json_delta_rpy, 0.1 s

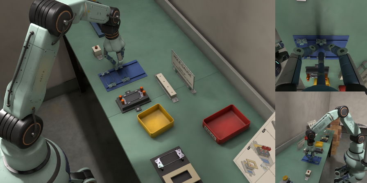R 431 281 908, 1 -4 -100, 86 -51 3, 16, tips 0 -16 147, 13 8 147, -14 8 146. Base. Camera 108 -754 1940, 24 61 -76, 89 -45 -8

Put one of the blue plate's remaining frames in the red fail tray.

{"arm": {"position": {"x": 0.0, "y": 0.2, "z": -1.9}}}
